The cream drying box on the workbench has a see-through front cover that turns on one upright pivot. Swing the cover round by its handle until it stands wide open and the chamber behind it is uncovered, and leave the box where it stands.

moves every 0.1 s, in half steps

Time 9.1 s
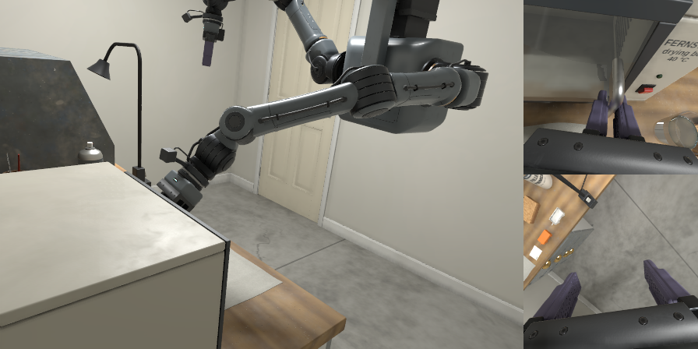C518 R448518586493599491486508599094e513447639 L443594424440568459443500582014e554516453

hold
hold
hold
L508502510500502500500
L518502517500506500500
L534502526500512500500
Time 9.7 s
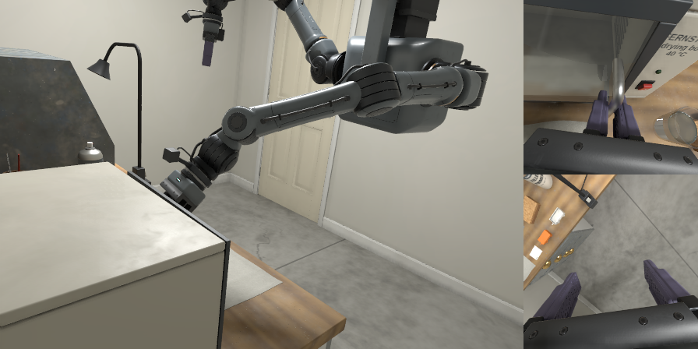C518 R448518586493599491486508599094e513447639 L445594425439568460445500584014e556514450

L548502535500516500500e537462447
L563502538502518499500
L575502540501522497500
L586502536501524497500e576482430
L593502532502526499500e584490429
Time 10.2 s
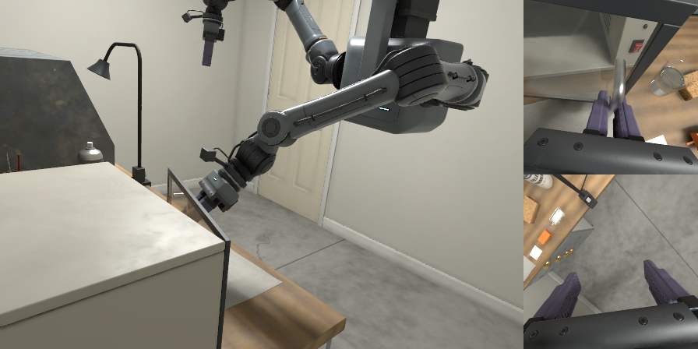C518 R448518586493599491486508599094e513448639 L463594435432568473463500593014e571505433

L595502525502526499500e596500434
L597502518501526497500e598504441
L598502509501526497500e607512447
L600502502499528498500e609512455
L599502494499526498500e611508465
